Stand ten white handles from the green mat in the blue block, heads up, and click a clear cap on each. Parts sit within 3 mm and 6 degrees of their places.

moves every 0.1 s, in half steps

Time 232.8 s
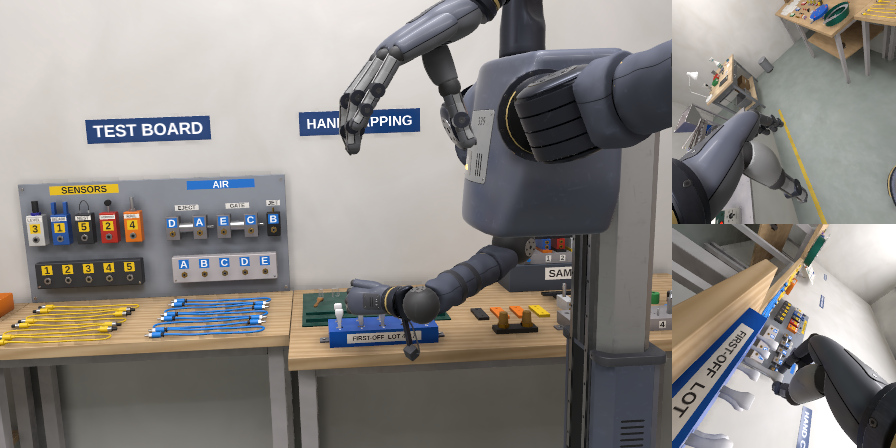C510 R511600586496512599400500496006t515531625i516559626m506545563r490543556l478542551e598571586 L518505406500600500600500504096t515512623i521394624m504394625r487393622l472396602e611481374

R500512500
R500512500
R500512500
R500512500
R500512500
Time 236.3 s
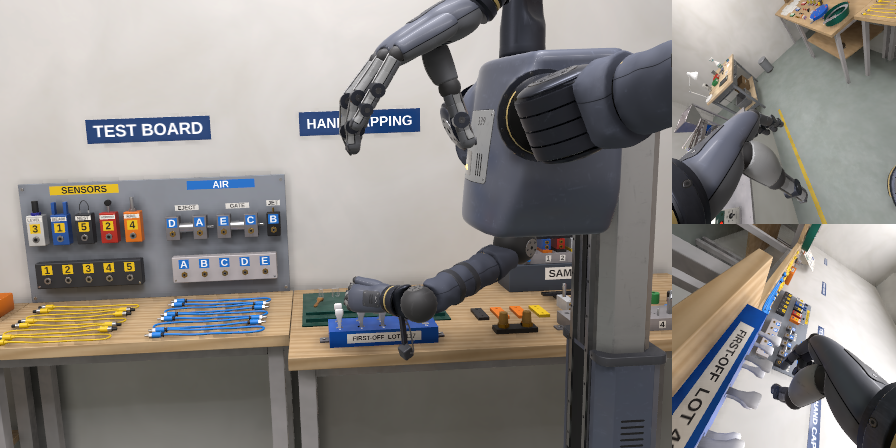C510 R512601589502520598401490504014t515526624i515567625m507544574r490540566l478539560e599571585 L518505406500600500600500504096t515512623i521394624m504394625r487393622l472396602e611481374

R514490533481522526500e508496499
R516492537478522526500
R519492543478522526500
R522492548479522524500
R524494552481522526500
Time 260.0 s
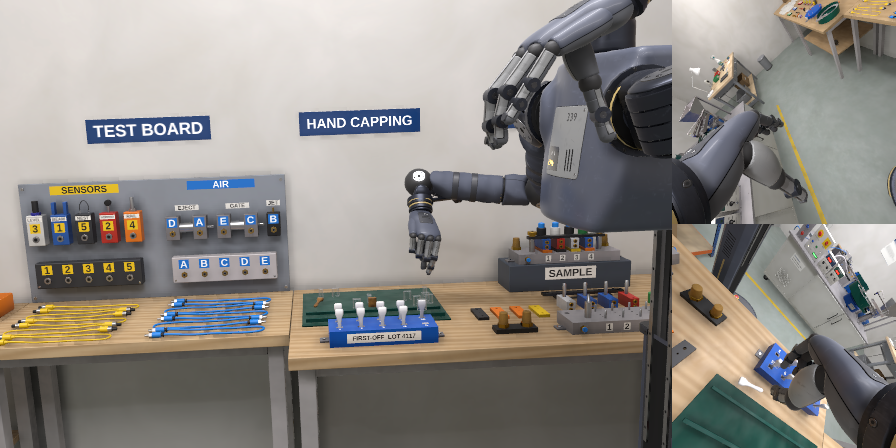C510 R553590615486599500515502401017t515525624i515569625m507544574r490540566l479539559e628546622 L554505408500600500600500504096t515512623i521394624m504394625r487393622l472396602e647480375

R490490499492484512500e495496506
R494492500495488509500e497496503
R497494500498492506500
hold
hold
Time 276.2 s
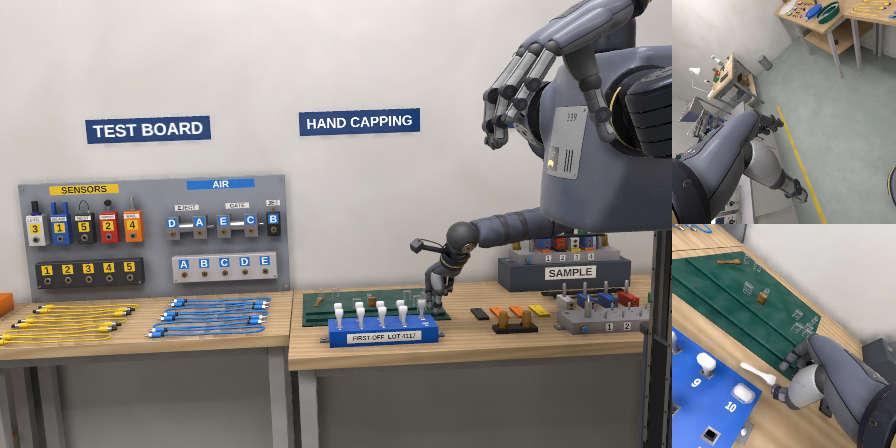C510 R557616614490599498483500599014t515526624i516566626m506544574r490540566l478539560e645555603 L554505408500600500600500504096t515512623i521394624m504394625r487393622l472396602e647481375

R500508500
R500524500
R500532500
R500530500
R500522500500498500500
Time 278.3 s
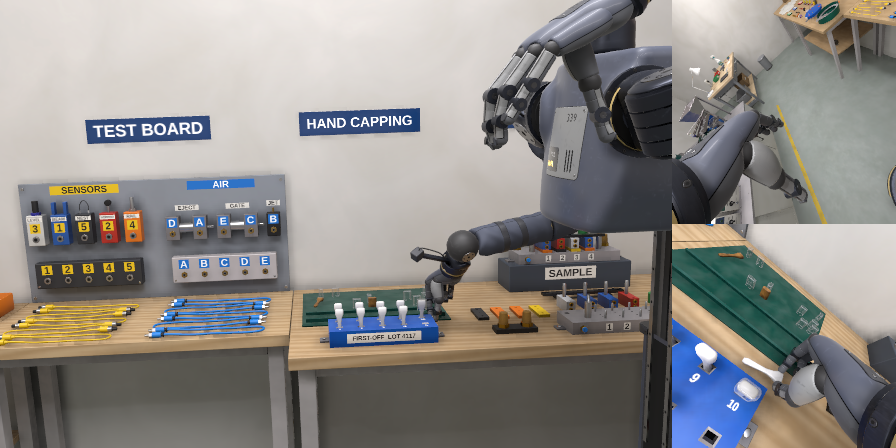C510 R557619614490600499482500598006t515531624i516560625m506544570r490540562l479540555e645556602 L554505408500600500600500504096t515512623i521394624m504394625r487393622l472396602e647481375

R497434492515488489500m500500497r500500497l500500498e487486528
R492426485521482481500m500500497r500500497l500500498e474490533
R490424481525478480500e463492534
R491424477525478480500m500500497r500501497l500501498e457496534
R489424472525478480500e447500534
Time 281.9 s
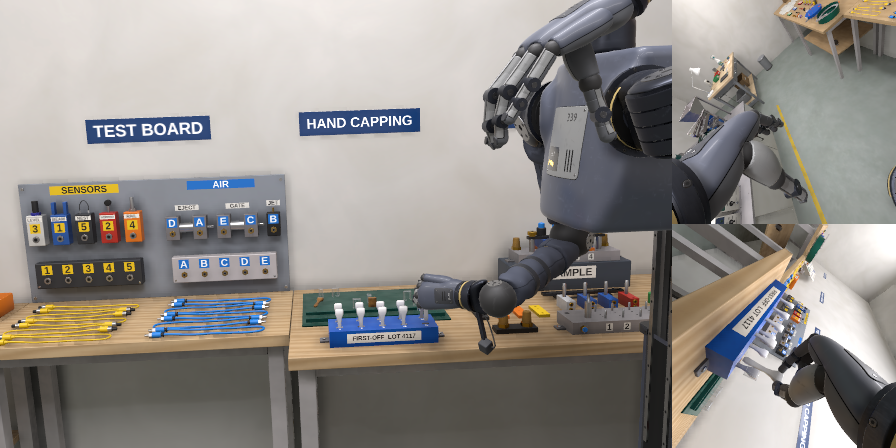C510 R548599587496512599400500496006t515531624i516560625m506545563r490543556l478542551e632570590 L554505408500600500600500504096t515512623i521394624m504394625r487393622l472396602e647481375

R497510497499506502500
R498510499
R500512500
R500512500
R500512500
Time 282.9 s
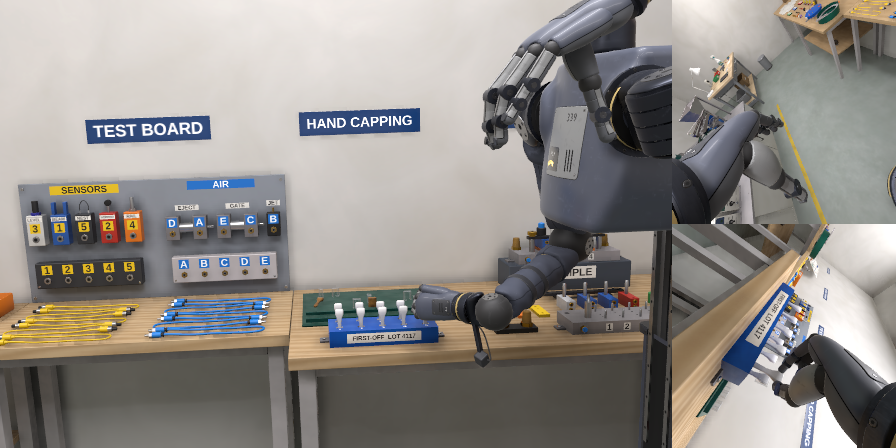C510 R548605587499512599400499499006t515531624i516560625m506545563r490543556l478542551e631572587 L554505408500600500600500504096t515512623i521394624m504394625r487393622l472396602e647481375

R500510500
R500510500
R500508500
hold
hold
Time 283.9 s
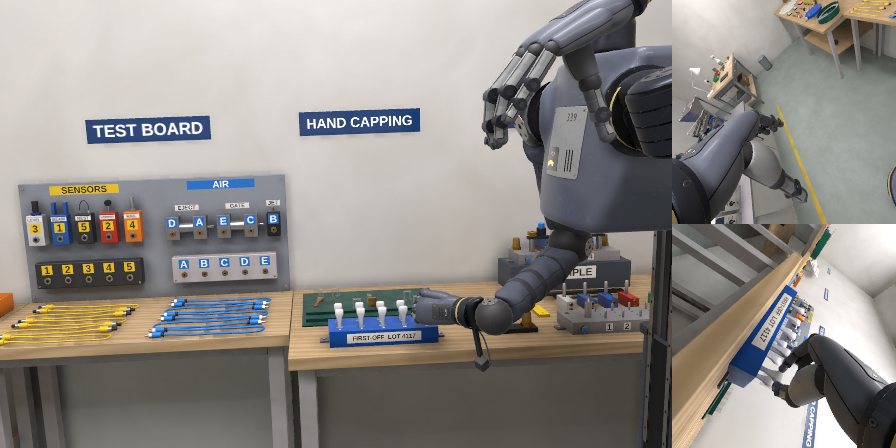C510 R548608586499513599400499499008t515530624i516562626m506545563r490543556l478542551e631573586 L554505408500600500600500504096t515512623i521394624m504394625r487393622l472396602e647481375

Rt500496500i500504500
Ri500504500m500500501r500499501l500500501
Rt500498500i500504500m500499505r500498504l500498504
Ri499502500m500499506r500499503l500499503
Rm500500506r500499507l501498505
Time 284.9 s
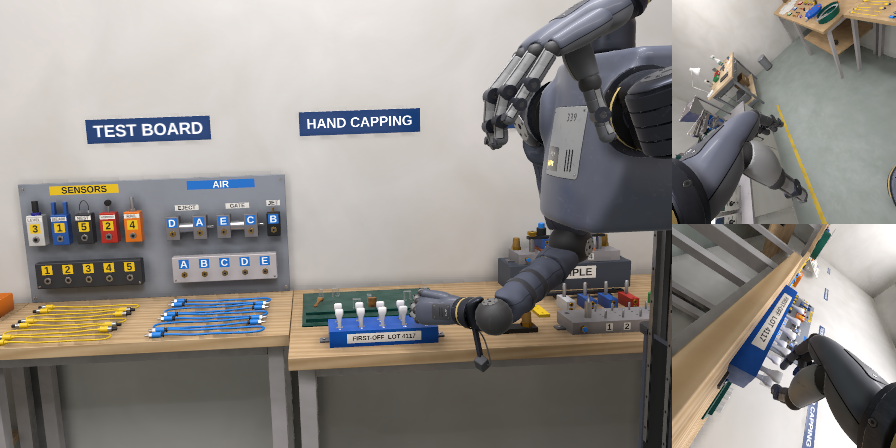C510 R548608586499513599400499499015t515526624i515568626m506544571r490541565l478540558e631573586 L554505408500600500600500504096t515512623i521394624m504394625r487393622l472396602e647481375

Rm500500502l501500501
R502498501t500502500i500498500m500499502r500499501l501499502
R502480501t500503500i500496499r500499500l501499501
R499462502t500502500i500498500r500499500
R499466507495504503500t500502500i500496499
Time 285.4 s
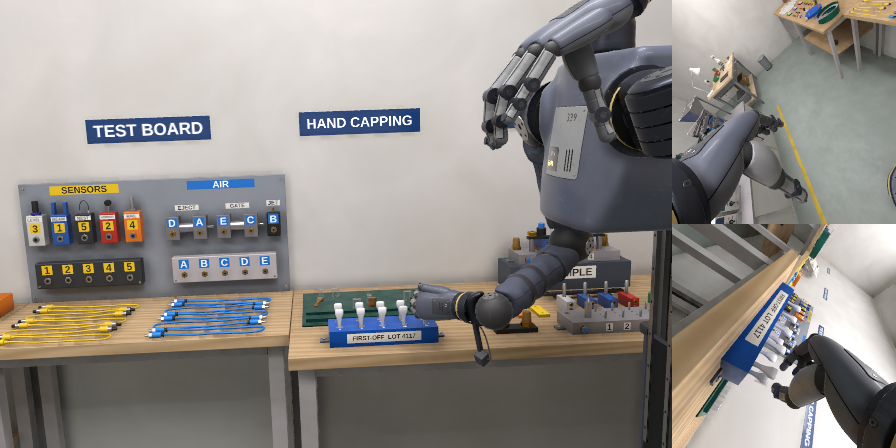C510 R548604587499513599400499499011t515528624i515565625m506544574r490540566l479539559e631572587 L554505408500600500600500504096t515512623i521394624m504394625r487393622l472396602e647481375

R501480514489508509500t499500500i499500500e501496508
R502490520481514516500e500498506
R499492526476518519500
R500490531473518522500i500501500
R500490537473518522500
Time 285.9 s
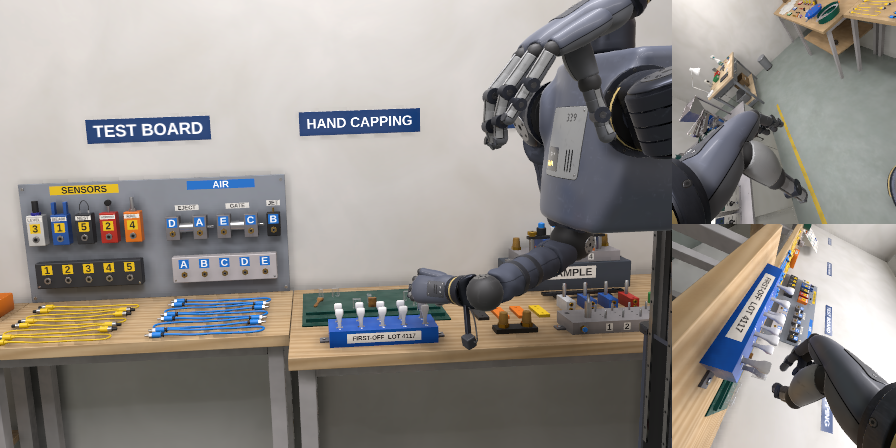C510 R548601592508531595402486513011t515528624i515565625m506544574r490540566l479539559e633571589 L554505408500600500600500504096t515512623i521394624m504394625r487393622l472396602e647481375

R502490541473520522500
R502492544473520522500
R502496547473518522500
R501500551475518520500
R503506555473520519500
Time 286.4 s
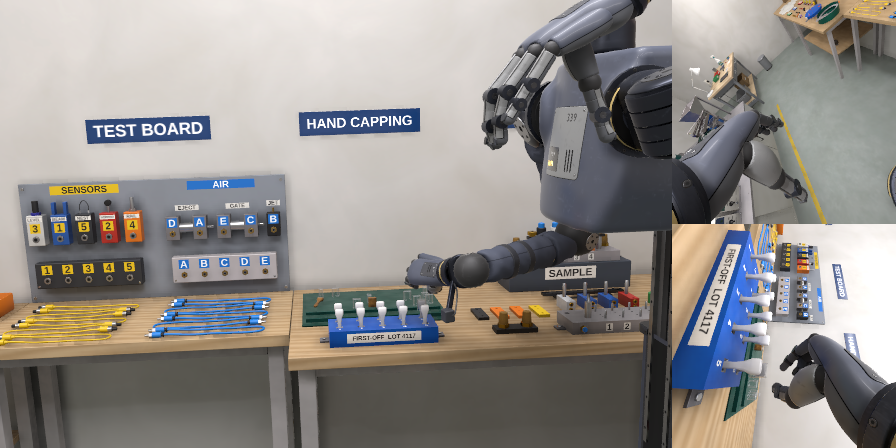C510 R549600604515555582410473535011t515528624i515565625m506544574r490540566l479539559e636568591 L554505408500600500600500504096t515512623i521394624m504394625r487393622l472396602e647481375

R503508555472520521500
R504508556473518522500e515484516
R503508558473518522500e514482517
R505508559473518522500e515484513
R506508561473520522500e516486509
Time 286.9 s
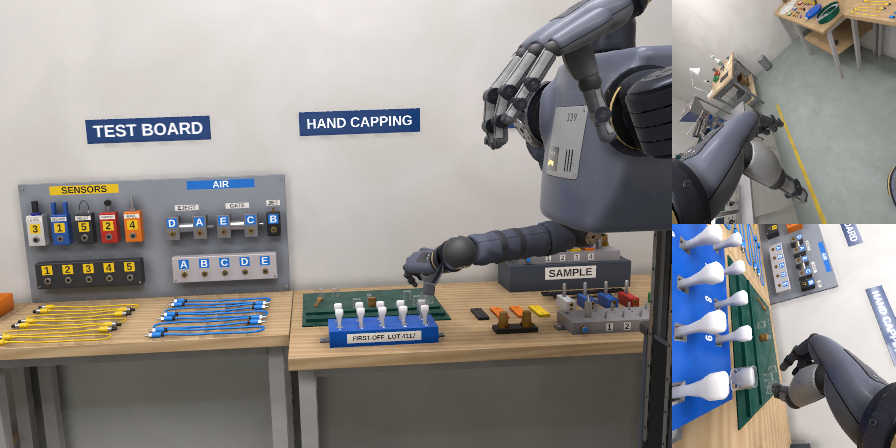C510 R550603618515577562424469557011t515528624i515565625m506544574r490540566l479539559e640565594 L554505408500600500600500504096t515512623i521394624m504394625r487393622l472396602e647481375

R506510561473520522500e515488507
R505510559473518522500e513488506
R505510559475518520500e512490505
R506510558475520520500e509490505
R506510558473520522500
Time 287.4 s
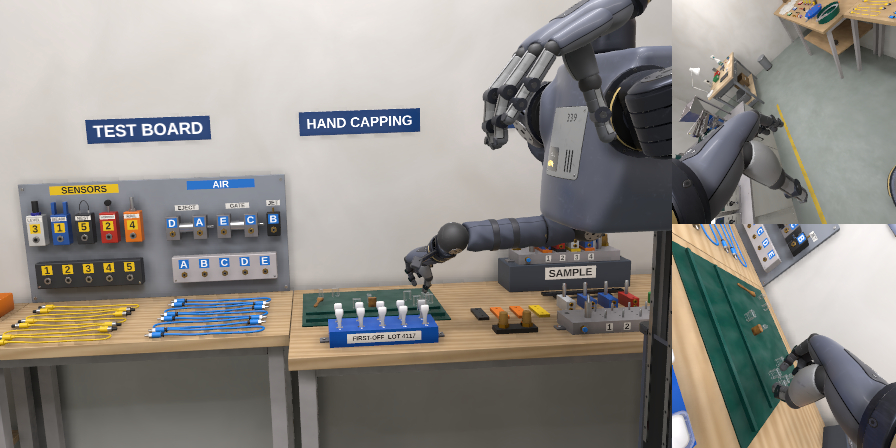C510 R551607633508592539442472577011t515528624i515565625m506544574r490540566l479539559e643562596 L554505408500600500600500504096t515512623i521394624m504394625r487393622l472396602e647481375

R506510555473518522500
R507510551473518522500
R506512548473520522500
R506512545475520520500
R506512542475518520500
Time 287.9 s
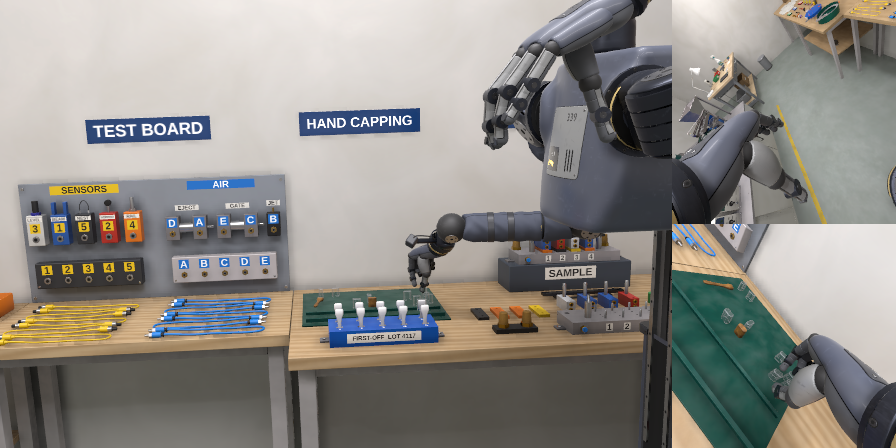C510 R552610646493599515462484591011t515528624i515565625m506544574r490540566l479539559e644561597 L554505408500600500600500504096t515512623i521394624m504394625r487393622l472396602e647481375

R506512536473518522500
R505512534473518522500
R503512527477516517500
R503512521484512513500
R501508511492508506500
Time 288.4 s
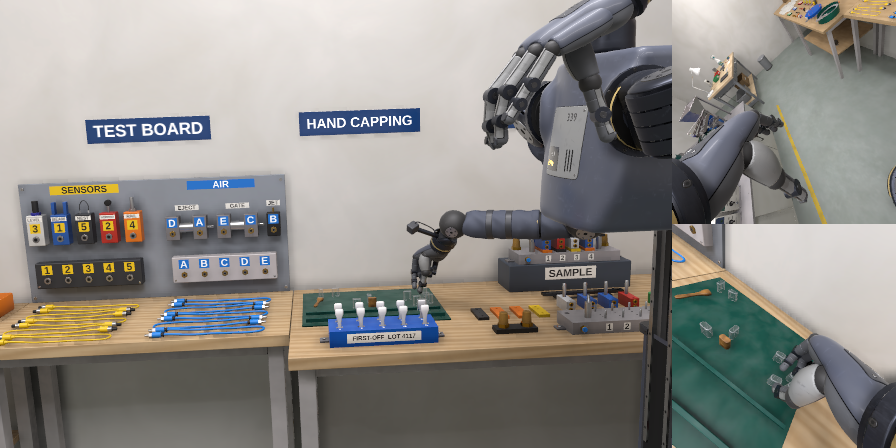C510 R553613653477597496477499597011t515528624i515565625m506544574r490540566l479539559e643561597 L554505408500600500600500504096t515512623i521394624m504394625r487393622l472396602e647481375

hold
R501500498500500500500
hold
R500502500
R500512500500498500500
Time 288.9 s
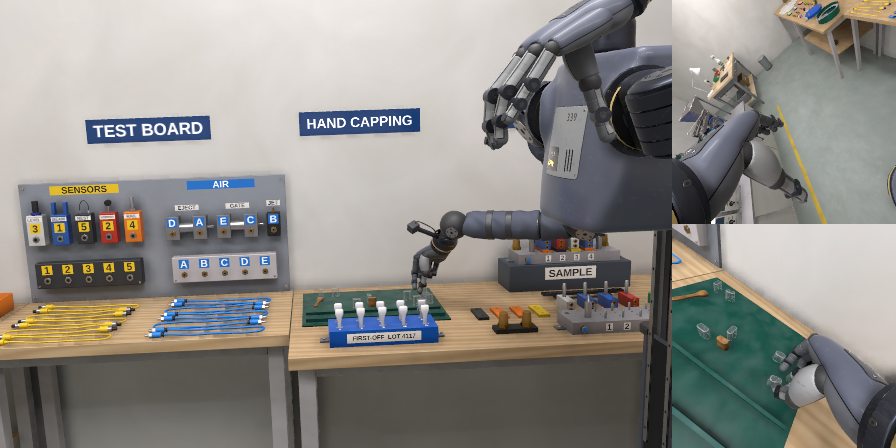C510 R553614653476597495478500598011t515528624i515565625m506544574r490540566l479539559e643561597 L554505408500600500600500504096t515512623i521394624m504394625r487393622l472396602e647481375

R501522498500496500500e502498504
R501526498
R500522500
R500518500
R500512500
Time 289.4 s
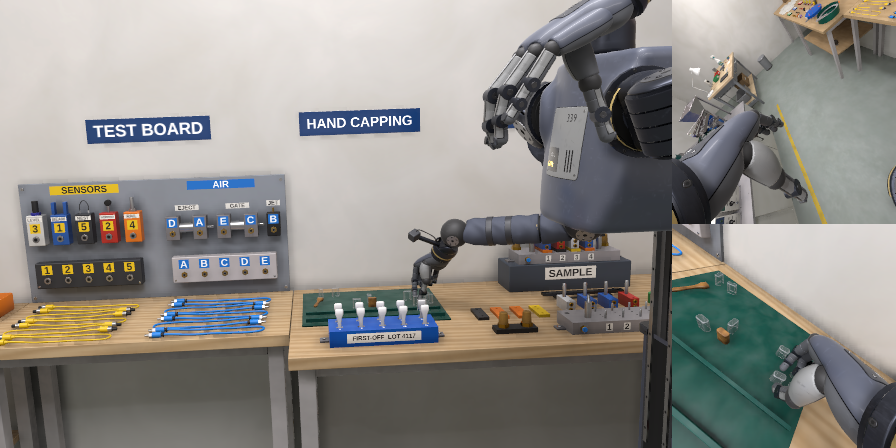C510 R553619653476597494476500597011t515528624i515565625m506544574r490540566l479539559e643562597 L554505408500600500600500504096t515512623i521394624m504394625r487393622l472396602e647481375

R500506500
hold
hold
Rt500503500i500498500
Rt500504500i500496500
hold
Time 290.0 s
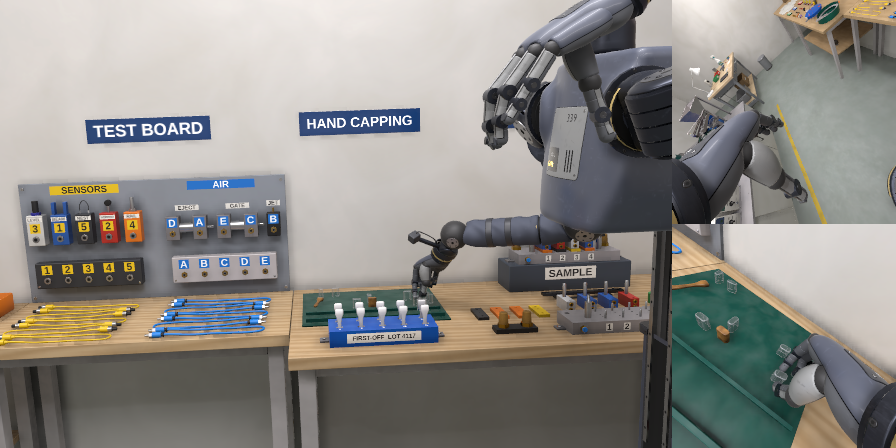C510 R553620653476597494476500597007t515531624i515563625m506544574r490540566l479539559e642562596 L554505408500600500600500504096t515512623i521394624m504394625r487393622l472396602e647481375

Rt500504500i500496500
Rt500504500i500496500
Ri500496500
Rt500504500i500496500
Rt500501500i500498500
Rt501505498i501494498m500500499r500501499l500501499
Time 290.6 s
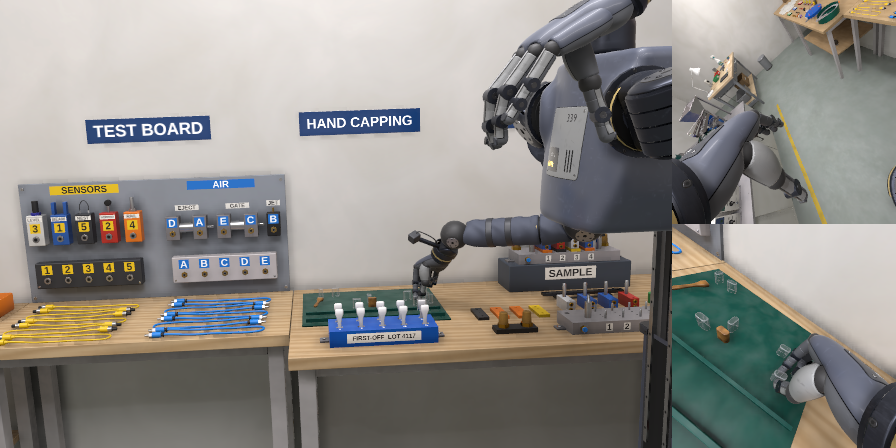C510 R553620653476597494476500597001t515535625i516559626m506544574r490540566l479539559e642562596 L554505408500600500600500504096t515512623i521394624m504394625r487393622l472396602e647481375

Rt501508497i501492497m500500497r500500497l501500497
R500500500
R500486500t501509498i501492498m500500497r500500497l501500497
R500472497m500500497r500500497l501500497
R496464486497502500500m500500497
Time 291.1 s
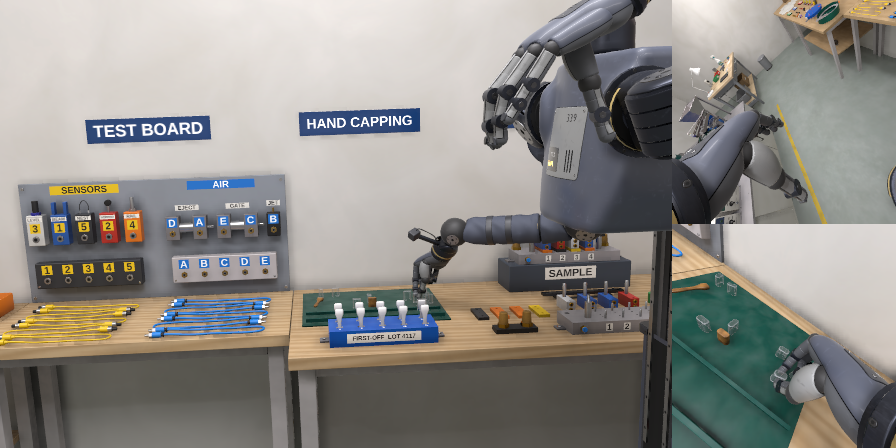C510 R553618653476597494476500597000t515535624i516558626m506544570r490540562l479539555e643561597 L554505408500600500600500504096t515512623i521394624m504394625r487393622l472396602e647481375

R491464471494504500500m500500497r500500497l500500498
R482466453491506498500
R477466438489508498500m500500497r500501497l500501498e488508495
R474466425486508498500
R473466418487508497500
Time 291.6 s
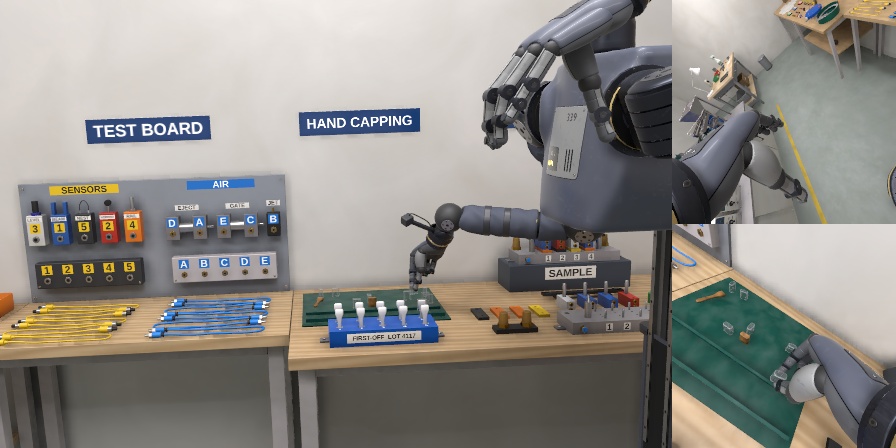C510 R548608640477596488482508598000t515536624i516558626m506544566r490540558l479540552e641563595 L554505408500600500600500504096t515512623i521394624m504394625r487393622l472396602e647481375

R471466411489508498500m500500497r500501498l500501499
R469466407487508500500
R469470410486508498500e461526487
R469472413487508497500m500501499r499501499l500501499e454526492
R473476421487510497500e452526488
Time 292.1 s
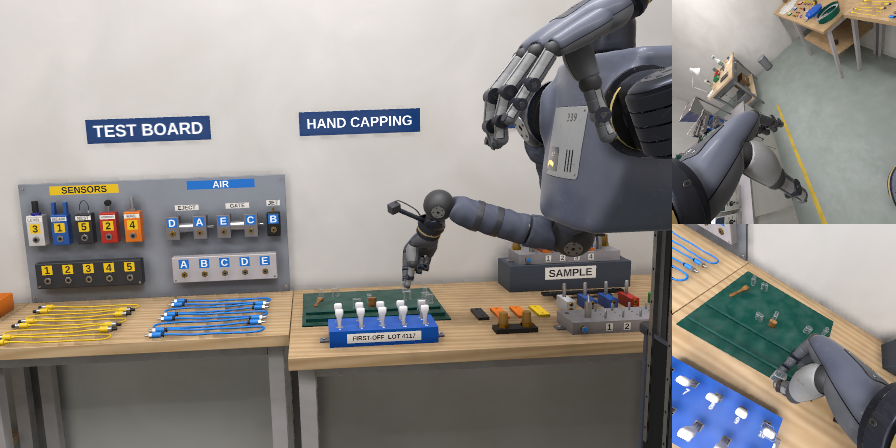C510 R541600616477595479490519598001t515536624i516558626m507544563r490541556l478541551e632570591 L554505407500600500600500504096t515512623i521394624m504394625r487393622l472396602e647481375

R476482429486510498500e455524482
R480490443489506498500
R484496457493504499500
R491506477496502499500
R498514493
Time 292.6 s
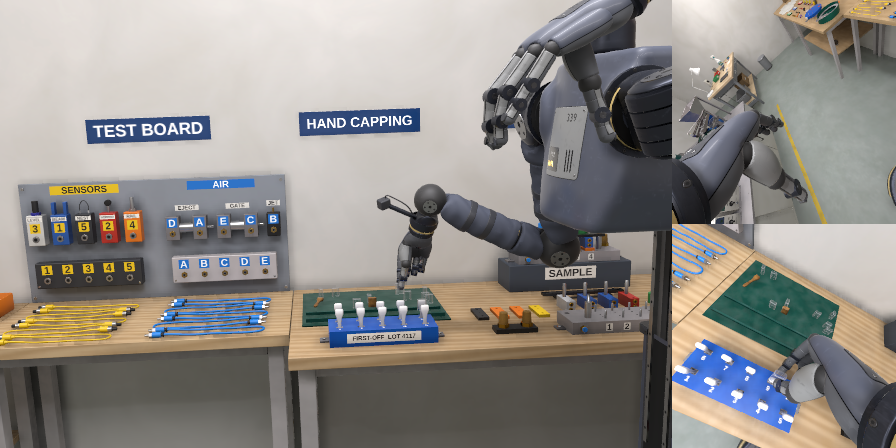C510 R536597602477593473496527596001t515536624i516558626m507545563r490542556l478542551e624575587 L554505407500600500600500504096t515512623i521394624m504394625r487393622l472396602e647481375

R501512498
hold
hold
hold
R500502503500502500500
R499506504500504500500
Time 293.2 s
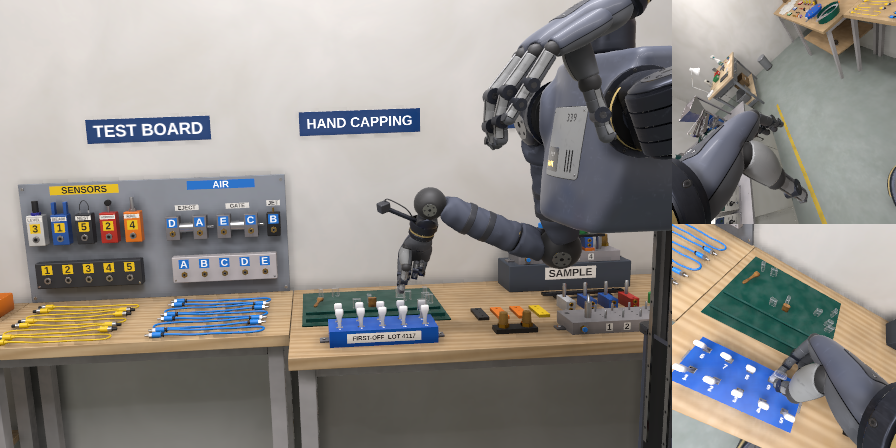C510 R536599602477593473497528596001t515536624i516558626m507545563r490542556l478542551e624575586 L554505407500600500600500504096t515512623i521394624m504394625r487393622l472396602e647481375

R497508503498504499500
R499510502
R500508500
R500504497
R500502494507500501500
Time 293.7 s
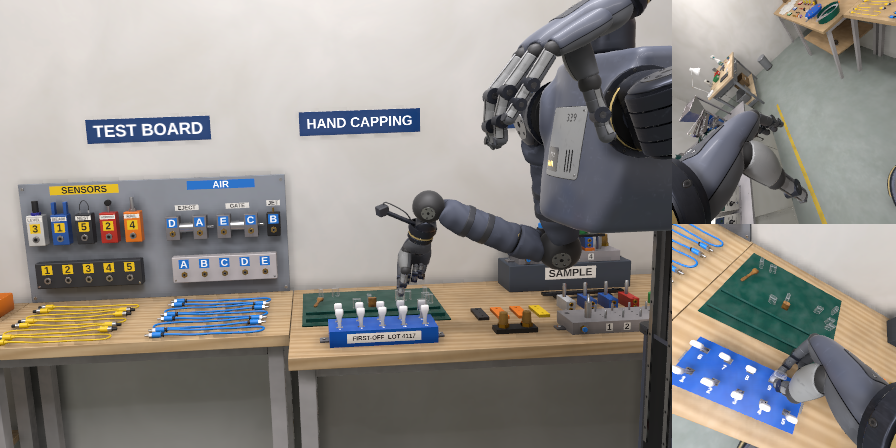C510 R536601602477593473499528596001t515536624i516558626m507545563r490542556l478542551e624575585 L554505408500600500600500504096t515512623i521394624m504394625r487393622l472396602e647481375

R499502492523500501500
R502504489533500502500
R502506489537500503500e513496498
R501508490530500502500e508498499
R500510494517500502500e504498498
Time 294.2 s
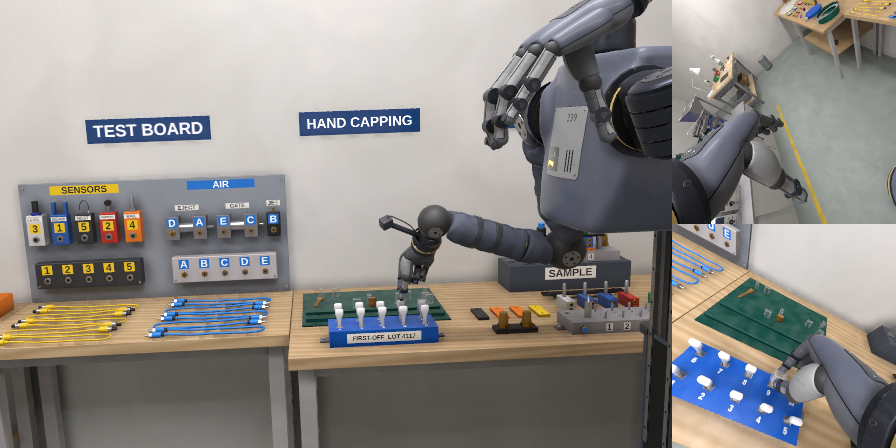C510 R536603600475597498498501600001t515536624i516558626m507545563r490542556l478542551e626575585 L554505407500600500600500504096t515512623i521394624m504394625r487393622l472396602e647481375

R501514498
R500514500
R500512500
R500510500
R501512498
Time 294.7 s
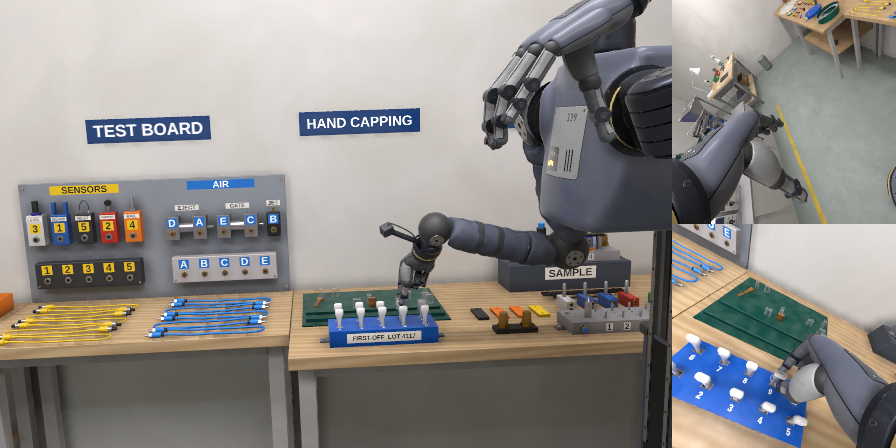C510 R536606600475597499498500600001t515536624i516558626m507545563r490542556l478542551e627575584 L554505408500600500600500504096t515512623i521394624m504394625r487393622l472396602e647481375

hold
R500504500
hold
hold
Rt500507498r500501500
R500500500t500503499i500496499
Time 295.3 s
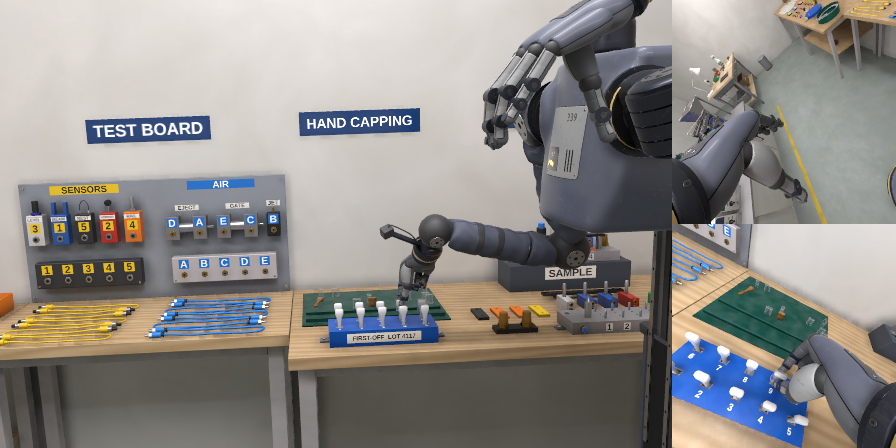C510 R536607600475597499498500600001t515535624i516558626m507545563r490542556l478542551e628575583 L554505407500600500600500504096t515512623i521394624m504394625r487393622l472396602e647481375

Rt500499500i500501500r500499500
Rt500498500i500502500r500499500
Rt500497500i499503500
Rt500496500i499504500
Rt500495500i499506500m500500502r500500503l500500502
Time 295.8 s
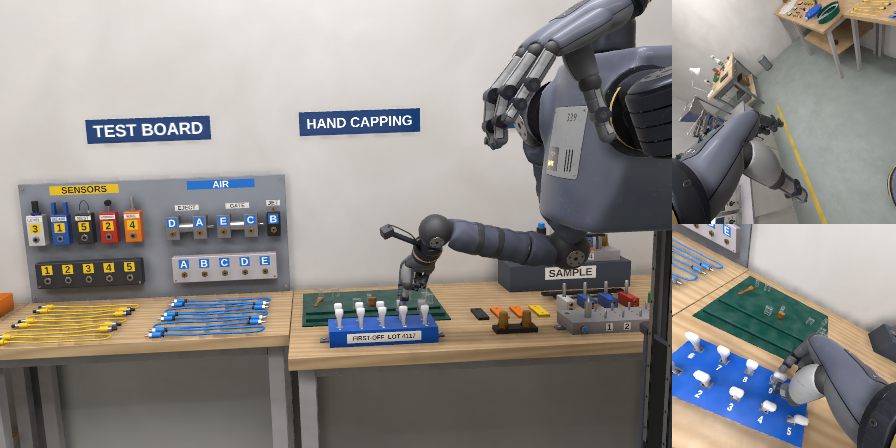C510 R536607600475597499498500600007t515531624i515562626m507545563r490541556l478542551e628575583 L554505408500600500600500504096t515512623i521394624m504394625r487393622l472396602e647481375

Rm500498506r500499504l500499503
Rm500499504r500499507l501498506
Rm500499507r500499506l500499504
hold
Rm500500505r500500502l500500502
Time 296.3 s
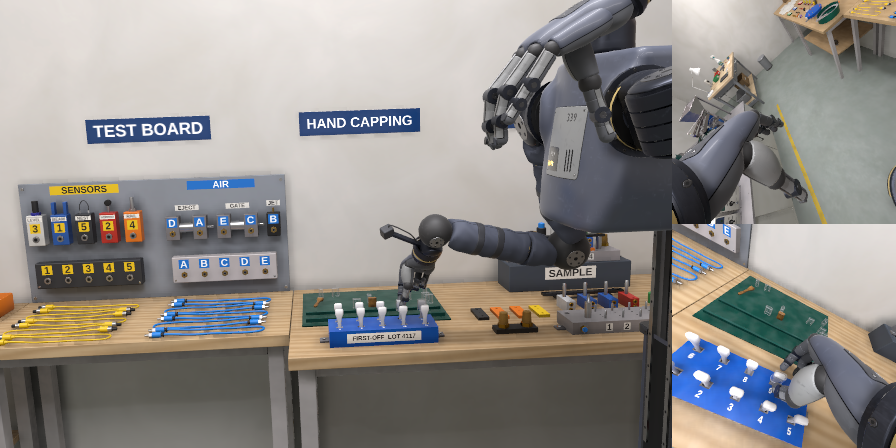C510 R536607600475597499498500600011t514528624i515566626m507543571r490540564l478540556e628575583 L554505408500600500600500504096t515512623i521394624m504394625r487393622l472396602e647481375

Rr500500502
R500496500m499500502
R500492500m499500502l500500501
R500478500l500500501
R500464503
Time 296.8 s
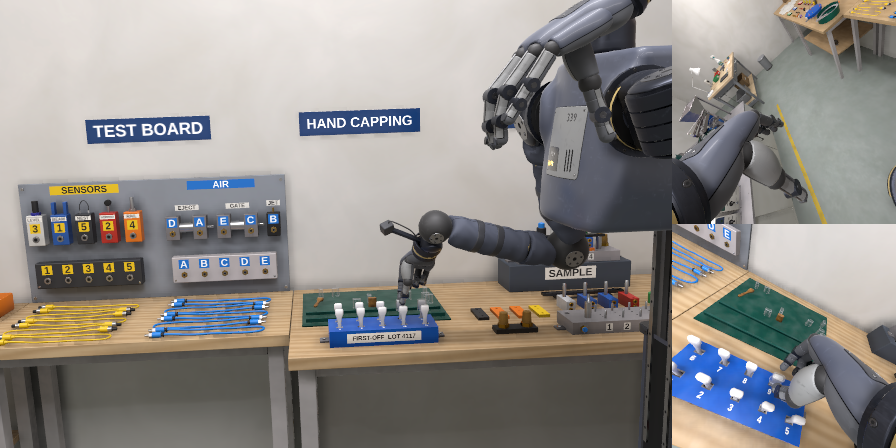C510 R536603600475597499498500600011t514528624i515566626m506543574r490540566l478540558e627575583 L554505408500600500600500504096t515512623i521394624m504394625r487393622l472396602e647481375

R502464513
R505476528501498498500e500492524
R508492546500496500500l501499501e514484530
R512508563498496499500e525478532
R516518577498494499500e531474532
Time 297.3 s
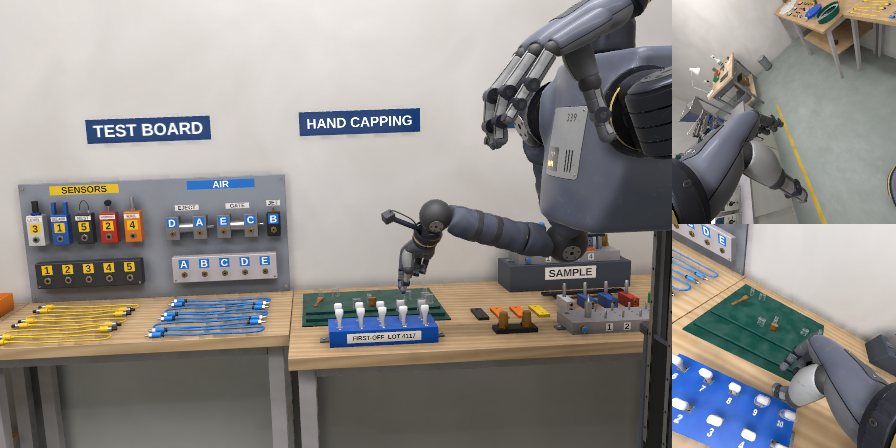C510 R538600611476597498496501600011t514528624i515566626m506543574r490540566l479539559e629572589 L554505408500600500600500504096t515512623i521394624m504394625r487393622l472396602e647481375

R517520588500494500500e532472533
R516518595502494501500e529470533
R519518601502496501500e525468535
R519520603500496500500e521468534
R519520603501494498500e514470533
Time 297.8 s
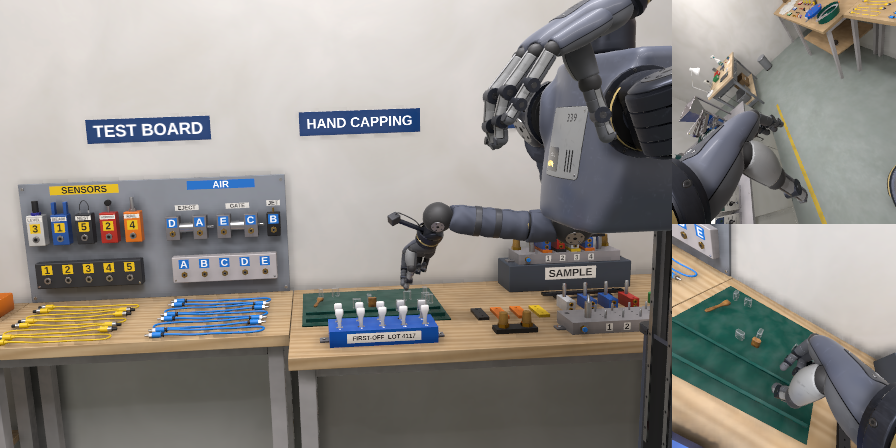C510 R542606637476597497491501600011t514528624i515566626m506543574r490540566l479539559e636564598 L554505408500600500600500504096t515512623i521394624m504394625r487393622l472396602e647481375

R519520601503494500500e510472532
R517520597502496501500e505474531
R515520587500496500500
R516520577501494498500
R512522563
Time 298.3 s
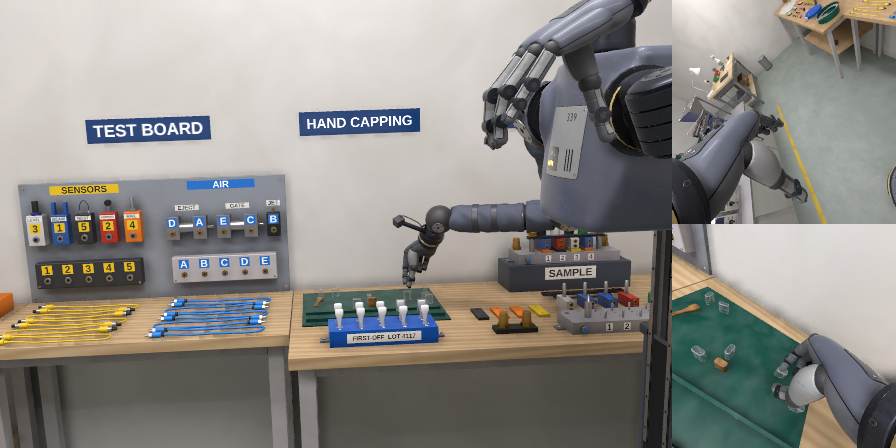C510 R547611660477597496485500599011t514528624i515566626m506543574r490540566l479539559e637557607 L554505408500600500600500504096t515512623i521394624m504394625r487393622l472396602e647481375

R509520548502498501500
R505514528502498501500
hold
hold
R500500500
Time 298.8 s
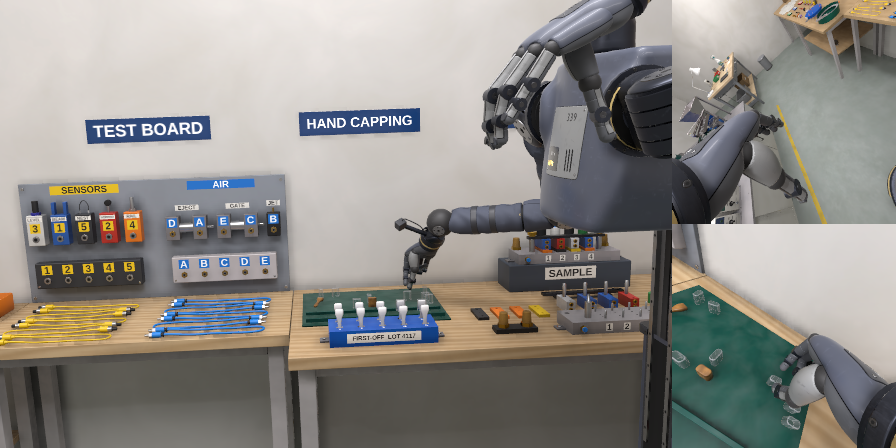C510 R548614665476597496484500599011t514528624i515566626m506543574r490540566l479539559e636556608 L554505408500600500600500504096t515512623i521394624m504394625r487393622l472396602e647481375

hold
hold
R500508500
R498518499
R498526499
R500526500
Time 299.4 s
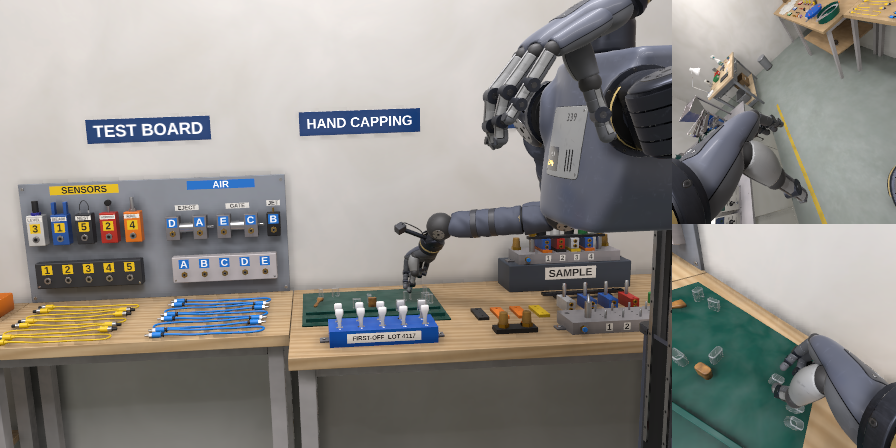C510 R547617666476597497484500599011t514528624i515566626m506543574r490540566l479539559e635558607 L554505408500600500600500504096t515512623i521394624m504394625r487393622l472396602e647481375

R500520500
R500512500
R503506500
hold
R500500500
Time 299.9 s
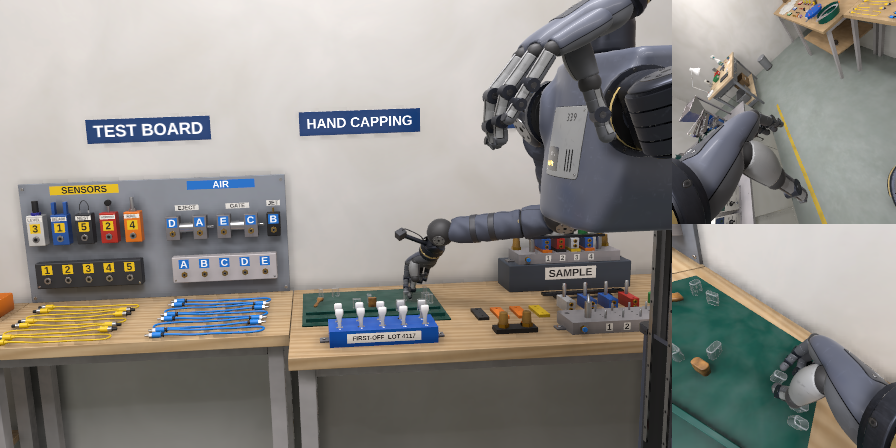C510 R548620666476597497484500599011t514528624i515566626m506543574r490540566l479539559e634559607 L554505408500600500600500504096t515512623i521394624m504394625r487393622l472396602e647481375

hold
Rt500502500i500496500
Rt501505500i501493500
Ri501493500
Rt500505500i501492499
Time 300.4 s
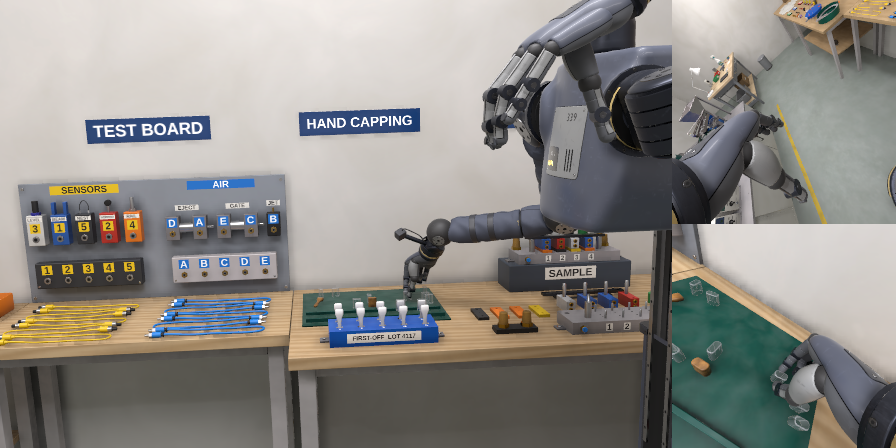C510 R548620666476597497484500599005t515532624i516561626m506543574r490540566l479539559e634559607 L554505408500600500600500504096t515512623i521394624m504394625r487393622l472396602e647481375

Rt500504500i501493500
Rt500504500i501494500
Rt500504498i500496498
Rt501508497i501492496m501500497r500500498l500500498
Rt501509497i501492496r500500497l501500497
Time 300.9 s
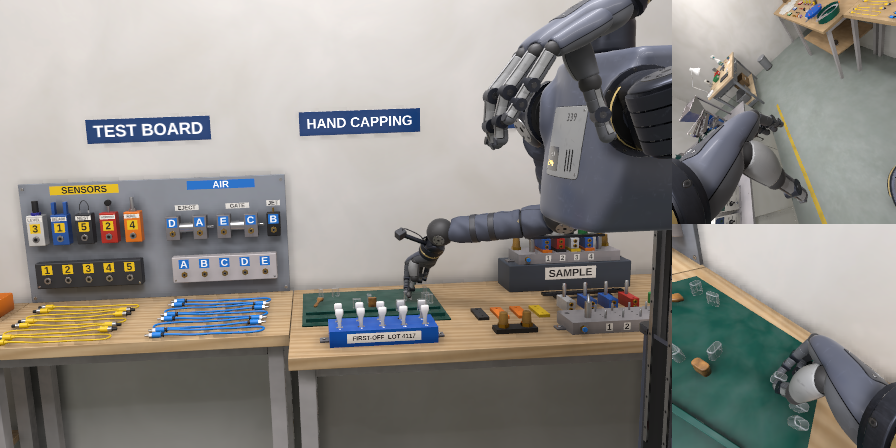C510 R548620666476597497484500599001t515534624i516557626m506543574r490540566l479539559e634559607 L554505408500600500600500504096t515512623i521394624m504394625r487393622l472396602e647481375

R500490500t501510497i501491497m500500497e505490510
R500474500m500500497r500500497l501501497e510484513
R496466489497500500500m500500497r500500497e508488509
R491468474496502499500t501509498m500500497l500500498
R484470454493502499500m500500497r500500497l500500498
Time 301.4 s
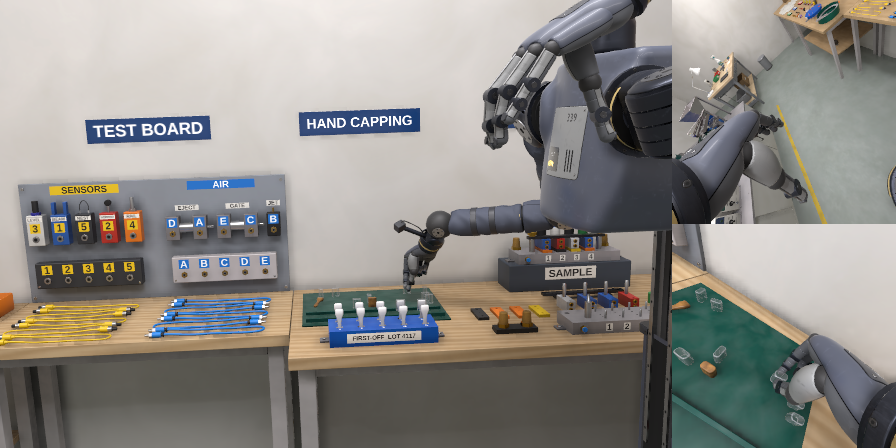C510 R547614663476597495485501599001t515534624i516557626m507544569r490540561l479540555e636557608 L554505408500600500600500504096t515512623i521394624m504394625r487393622l472396602e647481375

R477470441490504499500
R470470427489504498500m500500497r500501497l500501498
R467470416489504498500e484514494
R463470408489504498500m500500497l500501498e478516495
R463470402489504498500e471520491
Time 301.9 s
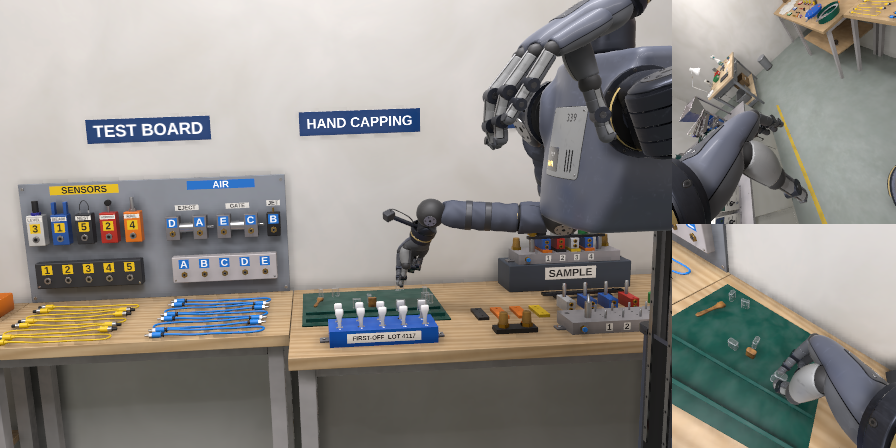C510 R539606643477596487489511599001t515534624i516557626m507544565r490541558l479541552e632560606 L554505408500600500600500504096t515512623i521394624m504394625r487393622l472396602e647481375

R461470401489504498500m500501498r500501499l500501499e465524488
R463470399487506500500e458526488
R463474402487506500500e454526487
R463476408489504498500r499501499
R467482416489504498500
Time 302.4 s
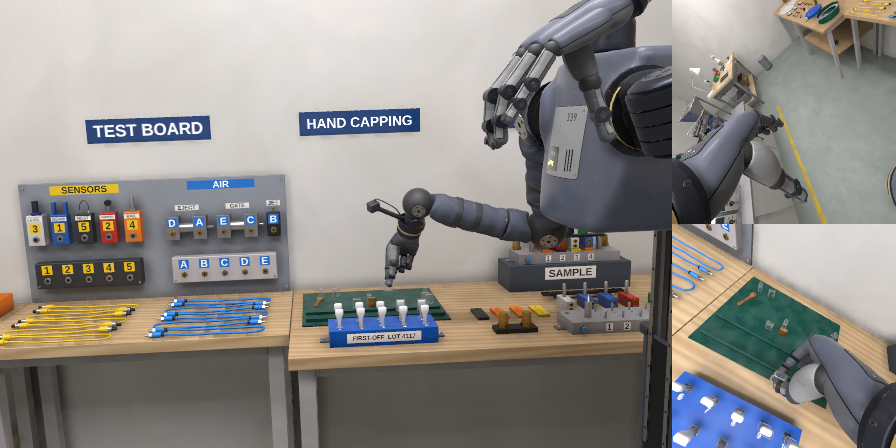C510 R529599616477595479494521598001t515534624i516557626m507545563r490542557l478542551e621567602 L554505408500600500600500504096t515512623i521394624m504394625r487393622l472396602e647481375

R472486426490504499500
R477492441490502499500
R482496453493502499500
R489504472496502499500
R496514489
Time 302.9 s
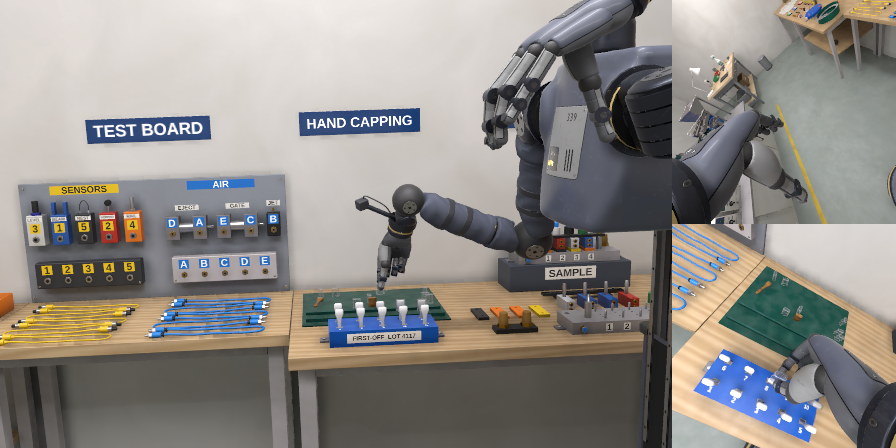C510 R524597602477594473497527596001t515534624i516557626m507545563r490542556l478542551e612572597 L554505407500600500600500504096t515512623i521394624m504394625r487393622l472396602e647481375

hold
R502506501
hold
hold
hold
R498504499500502500500
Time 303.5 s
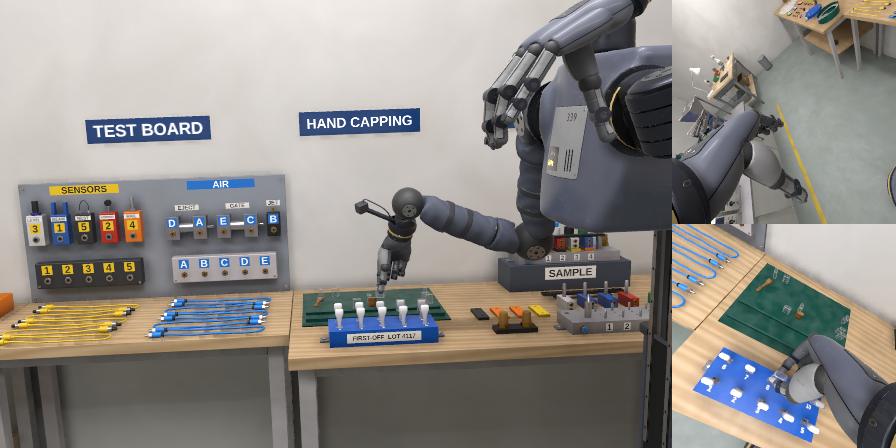C510 R524599601477593473497527596001t515534624i516557626m507545563r490542556l478542551e612572597 L554505408500600500600500504096t515512623i521394624m504394625r487393622l472396602e647481375

R498508499503506500500
R500510500504506498500e497500503
R500510500
R500508500
R500504497
